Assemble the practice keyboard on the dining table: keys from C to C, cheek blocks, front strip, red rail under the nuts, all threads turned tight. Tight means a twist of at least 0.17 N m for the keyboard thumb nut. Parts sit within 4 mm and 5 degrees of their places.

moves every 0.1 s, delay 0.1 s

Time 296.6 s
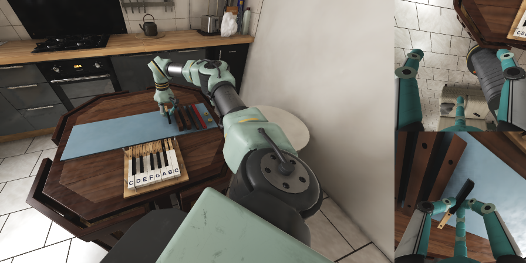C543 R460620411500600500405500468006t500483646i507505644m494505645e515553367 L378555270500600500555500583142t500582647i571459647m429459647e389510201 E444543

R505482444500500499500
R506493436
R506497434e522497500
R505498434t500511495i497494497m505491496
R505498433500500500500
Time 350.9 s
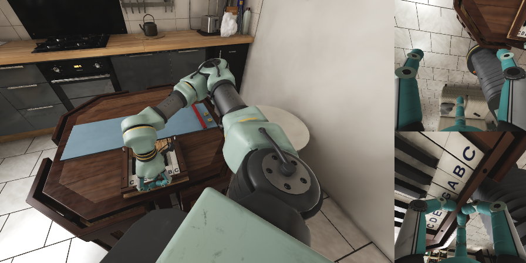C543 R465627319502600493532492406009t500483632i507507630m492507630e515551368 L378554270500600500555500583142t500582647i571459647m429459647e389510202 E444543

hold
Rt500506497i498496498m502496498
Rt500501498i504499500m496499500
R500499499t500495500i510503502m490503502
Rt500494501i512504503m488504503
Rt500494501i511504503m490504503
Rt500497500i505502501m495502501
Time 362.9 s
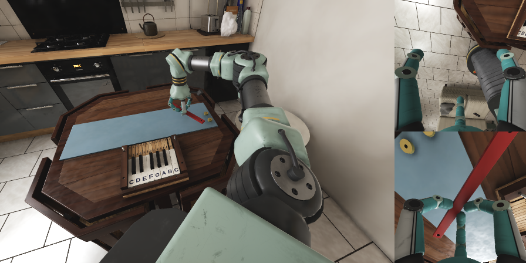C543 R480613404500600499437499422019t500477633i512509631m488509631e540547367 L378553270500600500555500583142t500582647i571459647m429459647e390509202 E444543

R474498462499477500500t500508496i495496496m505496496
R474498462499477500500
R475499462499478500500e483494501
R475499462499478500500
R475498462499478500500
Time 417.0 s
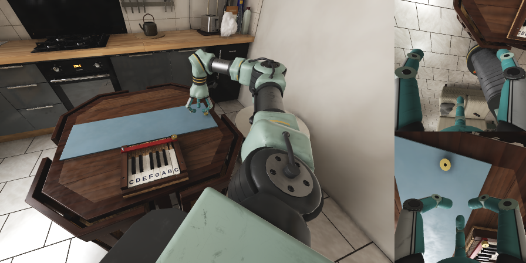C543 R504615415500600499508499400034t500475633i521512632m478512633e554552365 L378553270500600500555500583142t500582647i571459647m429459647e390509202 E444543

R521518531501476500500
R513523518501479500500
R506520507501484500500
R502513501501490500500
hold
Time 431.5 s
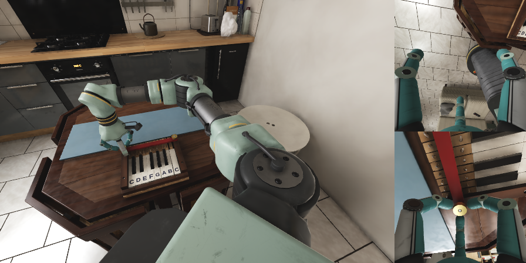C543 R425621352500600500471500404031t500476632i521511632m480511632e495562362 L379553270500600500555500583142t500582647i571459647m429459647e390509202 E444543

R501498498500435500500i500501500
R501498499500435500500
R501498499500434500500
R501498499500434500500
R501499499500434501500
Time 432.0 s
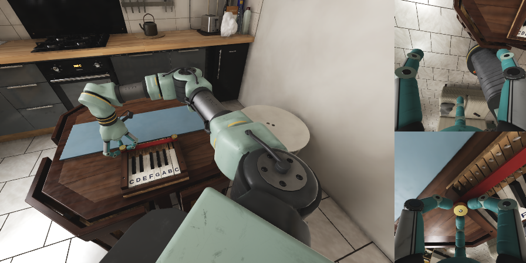C543 R425621352500600500567500426031t500476633i521512633m479512633e495556362 L379553270500600500555500583142t500582647i571459647m429459647e390509202 E444543

R501499499500434501500
R501499499500434500500
R501498499500434500500
R501498499500435500500
R501498499500435500500
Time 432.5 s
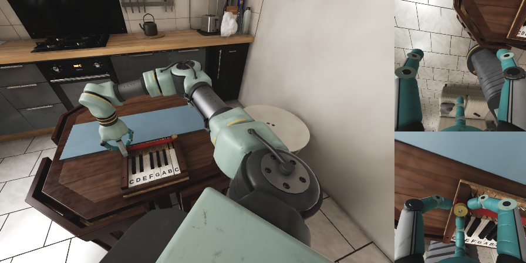C543 R426621352500600500598500520032t500477633i521512633m479512633e495551362 L379553270500600500555500583142t500582647i571459647m429459647e390509202 E444543

R501498499500434500500
R501498499500434500500
R501499500500434501500i499500500m501499500
R500499500500434501500t500503499i496498498m504498498
R500499500500434500500t500501500i499500500m501500500
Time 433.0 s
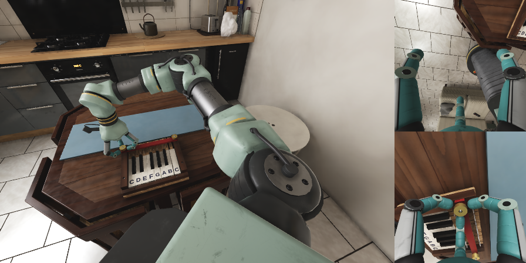C543 R426621352500600500533500594031t500477633i520512633m480512633e494547362 L379553270500600500555500583142t500582647i571459647m429459647e390509202 E444543

R500498499500434500500t500503499i496498498m504498498
R500498499500436500500t500502501i498499501m502499501
R501499499500445500500t500504501i497498501m503498501
R501499499500457500500t500502499i497498499m503498499
R501499499500475500500t500508495i490494493m511494493
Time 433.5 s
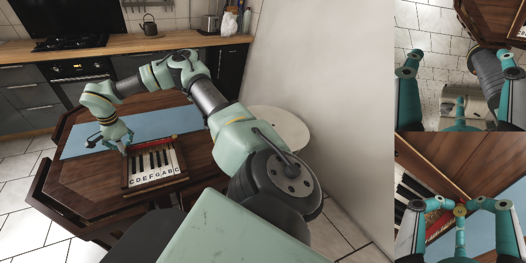C543 R426621352500600500441500581022t500481633i516510632m483510633e493544361 L379553270500600500555500583142t500582647i571459647m429459647e390509202 E444543

R500499499500492500500t500512491i485491488m516491487
R500499499500512500500t500510493i487492490m514493489
R500498499500529500500t500508495i489493492m512495492
R500497499500547500500t500507496i490494494m511495494
R500497499501560500500m510496494
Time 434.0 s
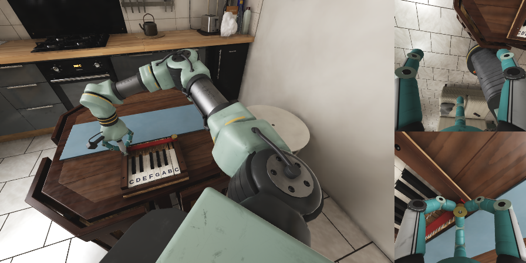C543 R426622352500600500447501585018t500482631i515508631m485508631e493544361 L379553270500600500555500583142t500582647i571459647m429459647e390509202 E444543

R500498499501567500500t500506497i491495495m509496495
R500498499501569500500i492496495
R501498499500570500500t500505497i493496496m508496495
R500498499500570500500t500504497m507496495
R500498498500570500500t500504498i494497497m506497496
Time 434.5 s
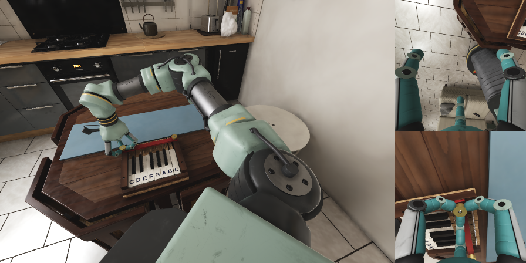C543 R426622352500600500547500588019t500482632i515508631m485509632e494547362 L379553270500600500555500583142t500582647i571459647m429459647e390509202 E444543

R500498498500570500500
R500498498500570500500
R500499498500570500500
R500499498500570500500t500503498m505496496
R500499498501569500500e498515500
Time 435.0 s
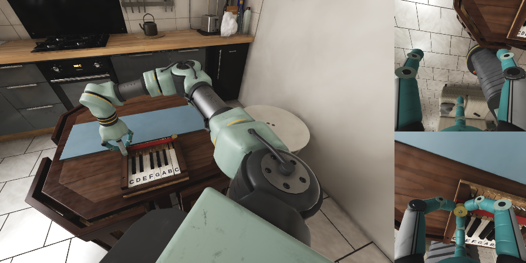C543 R425622352500600500600500498019t500482632i516508632m485509632e495551362 L379553270500600500555500583142t500582647i571459647m429459647e390509202 E444543

R500498498500569500500i494498496m505496497
R500499498500570500500
R500498499500570500500i493497496
R500498499500570499500t500504497i492497495m506496496
R500498499500570499500
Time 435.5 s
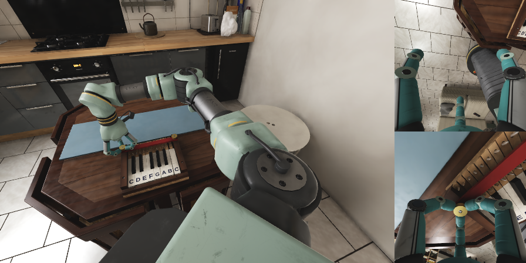C543 R425621352500600500544500410019t500482632i516509631m485509632e495556362 L379553270500600500555500583142t500582647i571459647m429459647e390508202 E444543

R500499499500570500500i492496495
R500498499500570500500t500505497i491496495
R500498499500569500500m506496495
R500498499500569500500m507496495
R500498499500570500500
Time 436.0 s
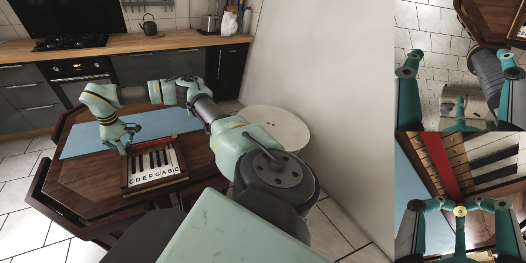C543 R425621352500600500441500419019t500482631i516508631m486508631e495562362 L379553270500600500555500583142t500582647i571459647m429459647e390508202 E444543

R500498499500570500500
R500498499500568500500
R500498499500559500500
R500498499500546500500
R500498499500527500500
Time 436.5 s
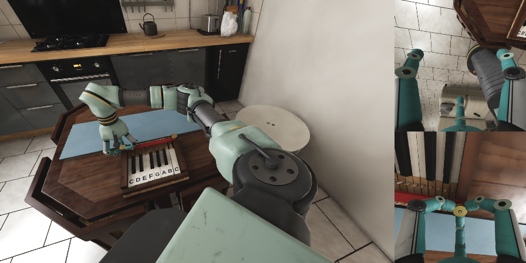C543 R425621352500600500400500509019t500482631i516508631m486508631e495568361 L379553270500600500555500583142t500582647i571459647m429459647e390508202 E444543

R500498499501512500500
hold
hold
hold
R500497499500499500500t500503499i495498498m504498498
R500497499500496500500t500500501i499500500m501500500
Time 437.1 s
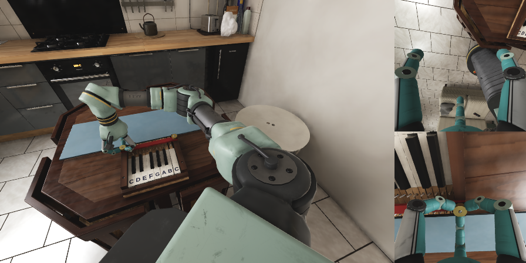C543 R425621352500600500403500526019t500481631i515508631m486508631e495570361 L379553270500600500555500583142t500582647i571459647m429459647e390508202 E444543

R500497499500485500500t500499500i501501500m499501500
R500498499500471500500t500497499i502501499m498501499
R500498499500453500500t500496499i503502499m497502499
R501498498500441499500
R501498498500433500500t500499500m497502500
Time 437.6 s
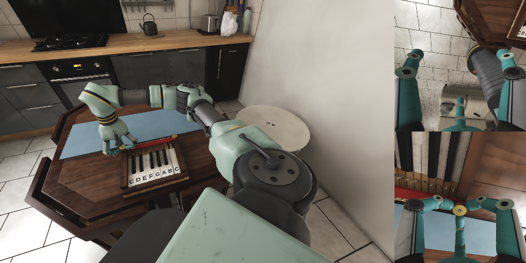C543 R425621352500600500401500484026t500477632i518510631m482509631e495568362 L379553270500600500555500583142t500582647i571459647m429459647e390508202 E444543

R501499498500431500500i502501501m498502501
R500499499500430500500t500500501
R501499499500431500500i501501501m499501501
R501498499500431500500i501501501
R501498498500431500500
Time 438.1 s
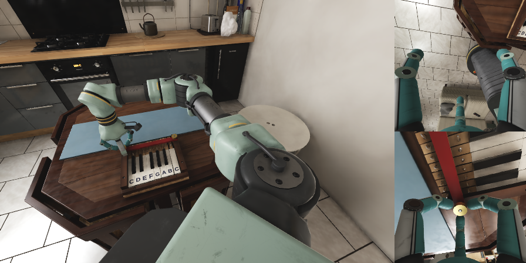C543 R425621352500600500467500406030t500476632i520511632m480512632e495561362 L379553270500600500555500583142t500582647i571459647m429459647e390508202 E444543

R501498498500430500500
R501498498500430501500
R501498499500430501500
R501499499500431500500
R501499499500431500500
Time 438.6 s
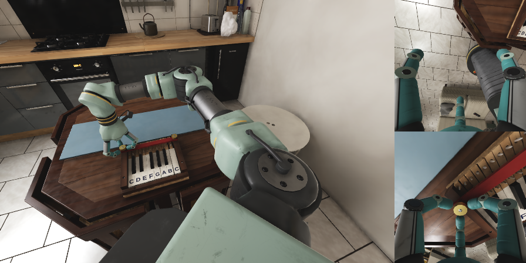C543 R425621352500600500569500428031t500476633i521512632m480512632e495555363 L379553270500600500555500583142t500582647i571459647m429459647e390508202 E444543

R501499499500430500500
R501498499500430501500
R501498499500430500500
R501498499500431500500
R501498500500431500500
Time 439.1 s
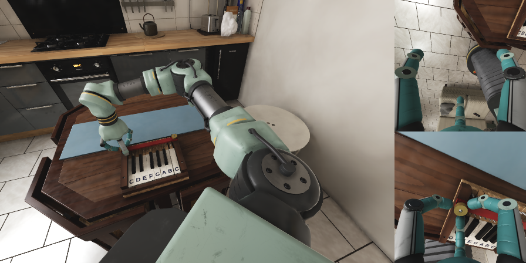C543 R426621352500600500596500528031t500476633i521512632m480512632e495550362 L379553270500600500555500583142t500582647i571459647m429459647e390508202 E444543

R501498500500431501500
R501499500500430501500
R500499500500430500500t500503499i497498499m503498499
R500499499500430500500t500502500i498499500m501499500
R500498499500430500500t500503499i496498499m503498499
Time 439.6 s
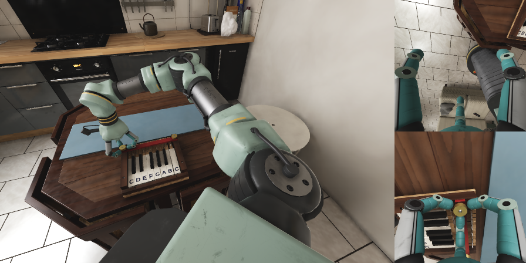C543 R426621352500600500519500598028t500478632i520511632m481511632e494546362 L379553270500600500555500583142t500582647i571459647m429459647e390508202 E444543

R501498499500432500500t500502501i498499501m502499501
R501499499500442500500t500501499i498499499m502499499
R500499499500454500500t500507496i491495494m509495494
R500499499500473500500t500501499i498499499m502499499
R500499499500491500500t500506498i492495496m509496496
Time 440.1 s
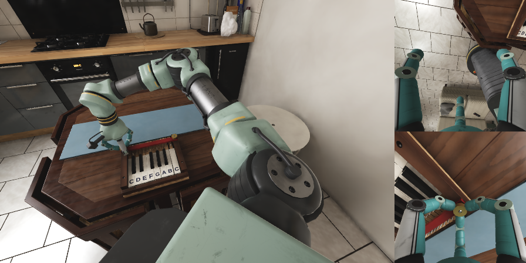C543 R426621352500600500434500575020t500482631i515509630m484508631e493543361 L379553270500600500555500583142t500582647i571459647m429459647e390508202 E444543

R500499499500512500500t500509495i488493492m513494492
R501499499500529500500i489493492
R501499499500547500500t500508495i489494493m511495493
R501498499501560500500m511495493
R500498499501567500500t500505498i492496496m508497496
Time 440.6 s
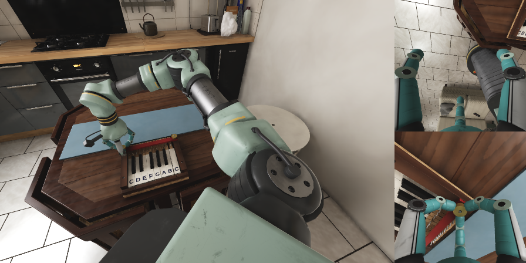C543 R426621352500600500464501593018t500482631i515508631m485508631e493543361 L379553270500600500555500583142t500582647i571459647m429459647e390508202 E444543

R500498498500569500500t500505497i492495495m509496495
R500499498500570500500t500506497i491495495
R500499498500570500500i491495494m510495494
R500499498500570500500t500505497m509496495
R500499498500570500500i492496495m508496495
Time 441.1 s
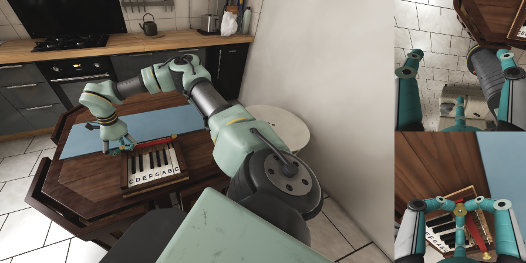C543 R426621352500600500566500575018t500482631i515508631m485508631e494547362 L378553270500600500555500583142t500582647i571459647m429459647e390509202 E444543

R500499499500570500500m507496495
R500499499501570500500t500504498i493496496
R500499499501570500500m507496496
R500499498500570500500e497515500
R500499499500570500500
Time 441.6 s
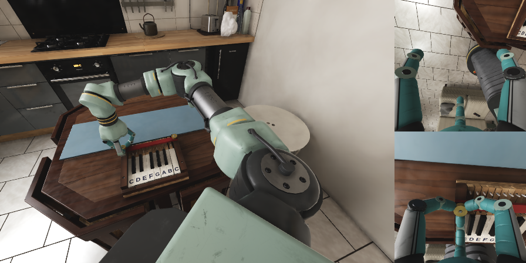C543 R425621352500600500597500476019t500482631i516508631m485509631e495551362 L379553270500600500555500583142t500582647i571459647m429459647e390509202 E444543

R500499499500570500500
R500499499500569500500
R500499499500569500500
R500499499500570500500
R500499499500570500500
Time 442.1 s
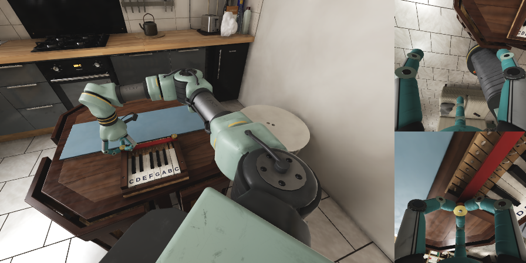C543 R425621352500600500523500403019t500482631i516508631m486509631e495557363 L379553270500600500555500583142t500582647i571459647m429459647e390509202 E444543

R500499499500570500500
R500499499500570500500
R500499499500570500500
R500499499500570500500i491498495m505497496
R501499499500569500500
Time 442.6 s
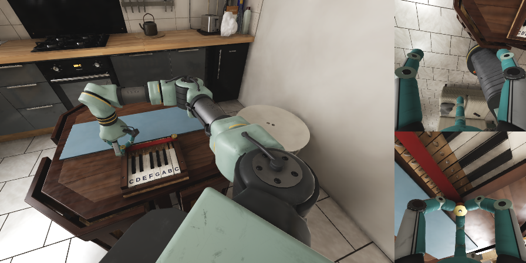C543 R425621352500600500424500435019t500482632i516508631m486508631e495563362 L379553270500600500555500583142t500582647i571459647m429459647e390508202 E444543

R501499499500568500500
R500499499500559500500t500505497i492497495m507496496
R500499499500546500500i491496495m508496495
R500498499500527500500t500506497
R500498499500512500500
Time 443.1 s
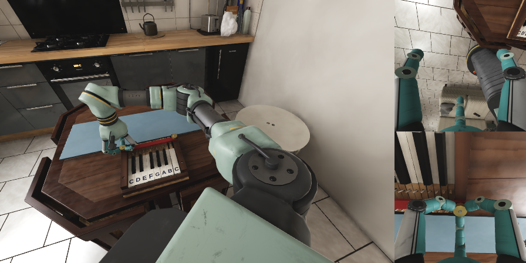C543 R425621352500600500402500521019t500482631i515508631m485508631e495569361 L378553270500600500555500583142t500582647i571459647m429459647e390509202 E444543

Rm509496495
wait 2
Rt500503499i495498498m504498498
R500497499500496500500t500500499i499500500m501500500
R500497499500485500500t500498500i501501500m499501500
R500498499500471500500t500497500i502501500m498501500
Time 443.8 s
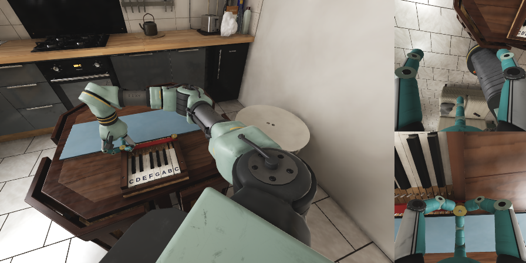C543 R425621352500600500403500524021t500481632i516509632m484508632e495569361 L378553270500600500555500583142t500582647i571459647m429459647e390509202 E444543

R500498499501453500500t500497499i503502499m497502499
R501499499500440500500
R501498499500433500500t500498500i502501500m498502500
R501499499500431500500t500499501i502501501m498502501
R500498498500431501500
